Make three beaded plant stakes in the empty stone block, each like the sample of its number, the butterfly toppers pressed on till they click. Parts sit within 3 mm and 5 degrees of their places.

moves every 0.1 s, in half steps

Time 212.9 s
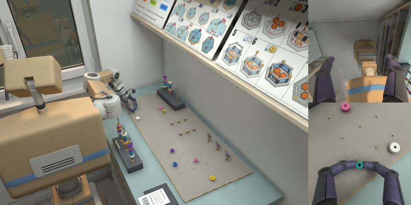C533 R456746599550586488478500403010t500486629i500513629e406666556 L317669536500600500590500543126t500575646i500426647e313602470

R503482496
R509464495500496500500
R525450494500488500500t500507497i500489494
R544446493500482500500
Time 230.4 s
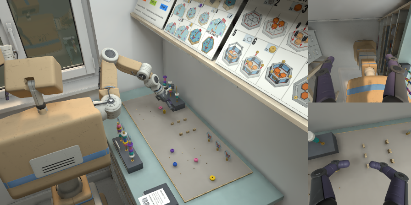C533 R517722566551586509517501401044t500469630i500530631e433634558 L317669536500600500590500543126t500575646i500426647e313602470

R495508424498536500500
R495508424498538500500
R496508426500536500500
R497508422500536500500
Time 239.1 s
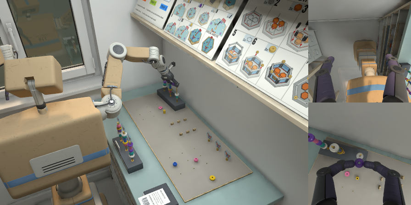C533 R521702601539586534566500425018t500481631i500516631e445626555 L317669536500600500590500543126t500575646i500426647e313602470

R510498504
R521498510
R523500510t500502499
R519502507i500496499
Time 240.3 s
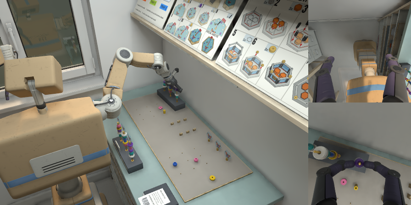C533 R526715605538586534566500425018t500481630i500516631e452635559 L317669536500600500590500543126t500575646i500426647e313602470

R498524498t500503499
R498512498i500496498
R499504496t500502499
hold
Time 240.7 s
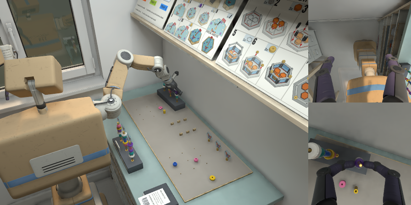C533 R526720605539586534566500425018t500481630i500516631e452638560 L317669536500600500590500543126t500575646i500426647e313602470

Ri500497499
hold
hold
hold
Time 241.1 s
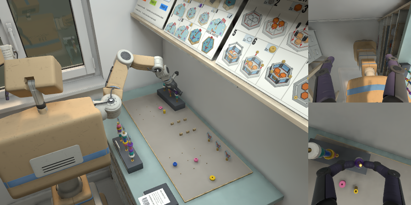C533 R526720605539586534566500425018t500481630i500516631e452638560 L317669536500600500590500543126t500575646i500426647e313602470

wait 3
Rt500501499i500499499
Rt500500501i500499500
Rt500498500i500502500
R498498498t500496500i500504500
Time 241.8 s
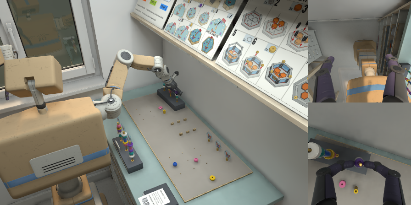C533 R526720605539586534566500425021t500480631i500517631e452638560 L317669536500600500590500543126t500575646i500426647e313602470

Rt500490500i500512500
Rt500487501i500515500
Rt500491501i500511500
hold
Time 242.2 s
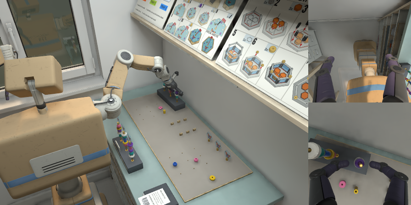C533 R526720605539586534566500425047t500468632i500531631e452638560 L317669536500600500590500543126t500575646i500426647e313602470

R491490490t500499500
R479478478t500500499
R472472461500502500500e467472490
R472474438500506500500e464468488
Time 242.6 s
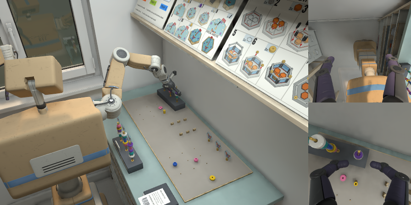C533 R521716599539586534565500424048t500467631i500532631e447634559 L317669536500600500590500543126t500575646i500426647e313602470

R483482422500512500500t500500499
R501492411500520500500
R516502403500524500500
R525508401498526500500
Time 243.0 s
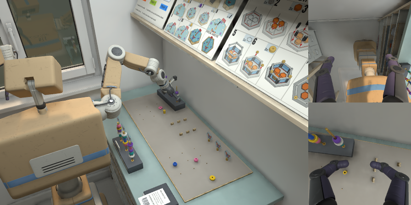C533 R523716580544585528553501415048t500467630i500532631e443630557 L317669536500600500590500543126t500575646i500426647e313602471

R530510398498526500500e521496497
R528510393500528500500
R529510391500528502500
R528510395498528500500
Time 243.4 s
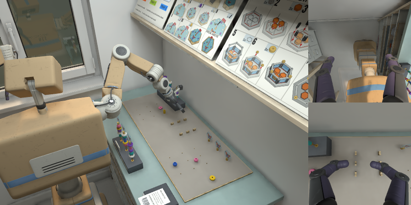C533 R529719557548586518535501406048t500467630i500532631e449629556 L317669536500600500590500543126t500575646i500426647e313602471

R530510398498528500500
R530510396500528500500e552502491
R528510393500528500500e559502486
R528510393500528500500e559508486
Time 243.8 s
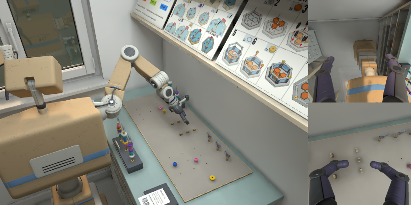C533 R535721537551586509517500401048t500467630i500532631e461630554 L317669536500600500590500543126t500575646i500426647e313602471

R528510395500526500500e562512484
R528512393498526500500e564514481
R528510395498528500500
R529510399500528500500
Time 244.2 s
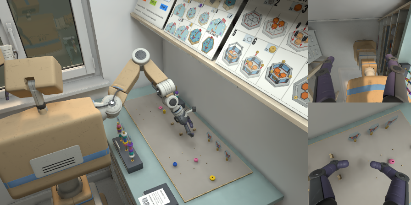C533 R541724514551586498497500400048t500467630i500532631e476633549 L317669536500600500590500543126t500575646i500426647e313602471

R530510396500528500500
R528510395500526498500
R528510395500526498500
R528510395500528500500
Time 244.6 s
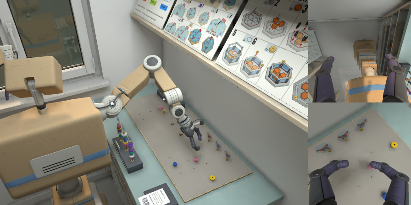C533 R548728488549586487474501403048t500467630i500532631e491639540 L317669536500600500590500543126t500575646i500426647e313602471

R528510395498528500500
R528510395498528500500
R527512399500528498500
R527514403500528498500
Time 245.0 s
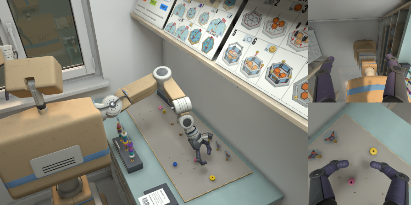C533 R554731466545586477454500411048t500467630i500532631e503650530 L317669536500600500590500543126t500575646i500426647e313602471

R523516411500526500500
R519520424498526500500
R513522445498526498500
R507526473500522498500
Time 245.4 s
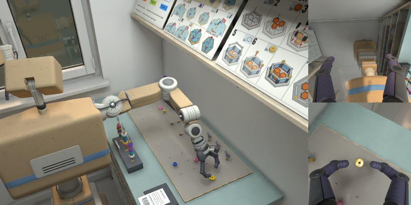C533 R558736452540586468437500422048t500467630i500532631e509661522 L317669536500600500590500543126t500575646i500426647e313603471

R502524490500516498500
R501516496498512498500
R498508498
R498502498500502500500
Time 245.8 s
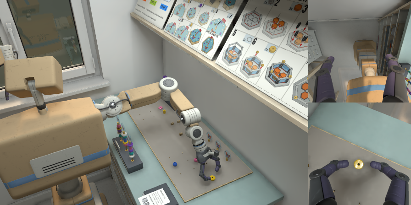C533 R558740451538586465432500427048t500467630i500532631e509661521 L317669536500600500590500543126t500575646i500426647e313603471

hold
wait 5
R500500498
hold
R498498498
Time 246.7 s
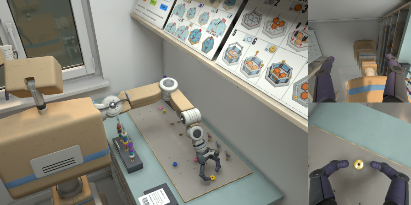C533 R558740451538586465432500427048t500467630i500532631e509661521 L317669536500600500590500543126t500575646i500426647e313603471

hold
hold
R498512500t500505500i500495499
R498526502t500511500i500489499
R498530502i500488500
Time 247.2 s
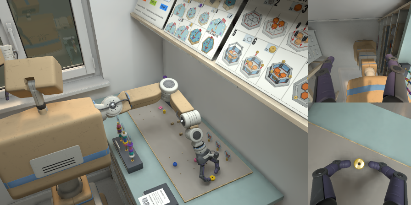C533 R558744452538586465432500427034t500475630i500525630e509662521 L317669536500600500590500543126t500575646i500426647e313603471

R498528500t500505500i500495500
R498516498t500502500i500495500
hold
Rt500501500
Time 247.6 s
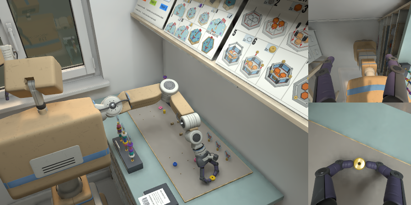C533 R558747452538586465432500427026t500478630i500521630e509663521 L316669536500600500590500543126t500575646i500426647e313603471

Rt500498500i500499500
Rt500502499i500494498
Rt500506497i500489495
Rt500508496i500486493
hold
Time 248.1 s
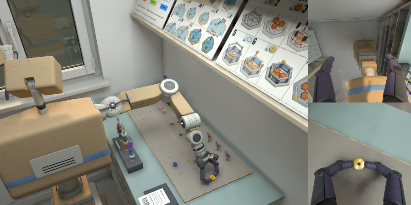C533 R558747452538586465432500427023t500478629i500518629e509663521 L317669536500600500590500543126t500575646i500426647e313603471

R496496499t500509497i500487495
R496482501
R494466509500496500500t500510496
R488460533500488500500t500506497i500492498
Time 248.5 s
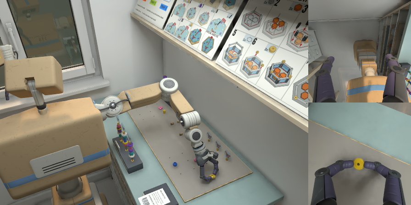C533 R558745453538586465432500426021t500479630i500516629e508661522 L317669536500600500590500543126t500575646i500426647e313603471

R480460555500482500500t500503499i500499501
R475464573500476502500t500502499i500500501
R473466587500472502500e461432540
R472470591502472500500
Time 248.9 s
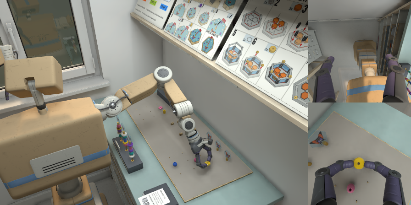C533 R553736469544586472447500415022t500479630i500518630e502648531 L317669536500600500590500543126t500575646i500426647e313603471

R470470594502470500500t500503499i500497500
R470472592500470500500
R469472596500468500500t500502499i500498500
R469472596500468502500i500498499
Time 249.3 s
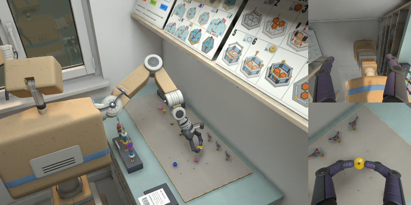C533 R547731491549585483468500405022t500479630i500518631e490636540 L317669536500600500590500543126t500575646i500426647e313602471

R470470594502470502500
R469470596502470500500e435460525
R469470596502468500500t500501499
R470470592502470500500
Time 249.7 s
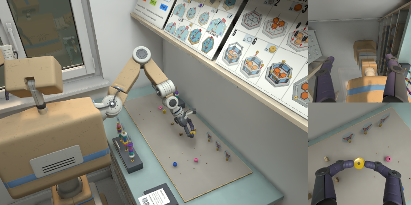C533 R540724513552586495491500400022t500479630i500518631e475628546 L317669536500600500590500543126t500575646i500426647e313602471

R470470592500470500500
R470472594500470502500i500499500
R469470596502468502500e438478508
R469470596502468500500e443480502
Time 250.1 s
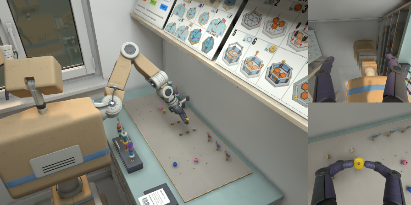C533 R534719535551586507514500401022t500479630i500518631e460623550 L317669536500600500590500543126t500575646i500426647e313602471

R470470594502470500500
R470470592500470500500
R470468594500468500500
R469470596502468500500
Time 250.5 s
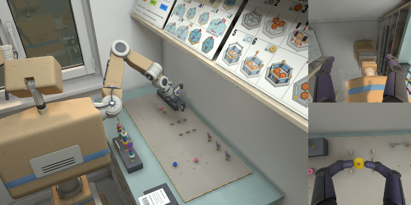C533 R528713556548586518536499407022t500479630i500518631e449621550 L317669536500600500590500543126t500575646i500426647e313602471

R469470596502468500500e472492495
R472470593502470500500e481492495
R473470589502470500500e488496498
R477472587502470500500
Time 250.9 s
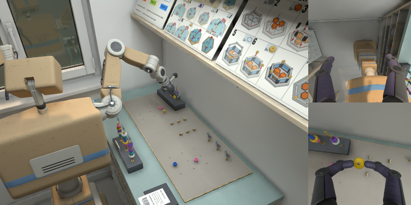C533 R521707578542586529557500418022t500479630i500518631e444619550 L317669536500600500590500543126t500575646i500426647e313602471

R482474584502470500500
R490480571500472500500
R497484556500474500500
R507490542502476500500
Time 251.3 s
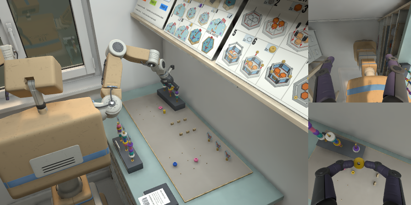C533 R519703595535586537573499432022t500479630i500518631e446620550 L317669536500600500590500543126t500575646i500426647e313602471

R515494529502480500500
R513496516502486500500
R509496510502492500500
R504494503502496498500
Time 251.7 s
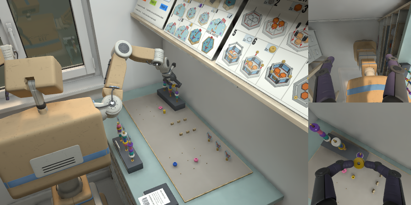C533 R522703600530586541580500440022t500479630i500518631e453622551 L317669536500600500590500543126t500575646i500426647e313602470

hold
hold
hold
hold
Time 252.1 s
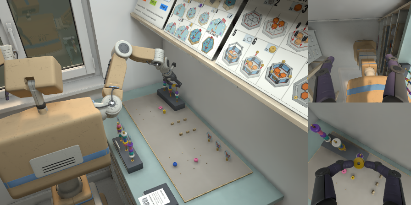C533 R522703600531586542581500441022t500479630i500518631e453622551 L317669536500600500590500543126t500575646i500426647e313602470

R507496505
R516494515
R519496517
R516500513
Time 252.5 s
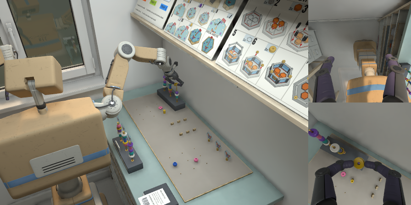C533 R525703604531586541581500441022t500479630i500518631e456623551 L317669536500600500590500543126t500575646i500426647e313602471

R507504505
R500510498
R498516498
R500524498e509512506
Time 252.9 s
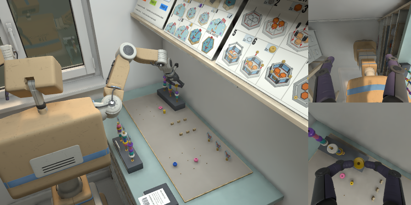C533 R526706604531586541581500441022t500479630i500518631e457626552 L316669536500600500590500543126t500575646i500426647e313602470

R500532498
R498536498
R498530498
R498516498
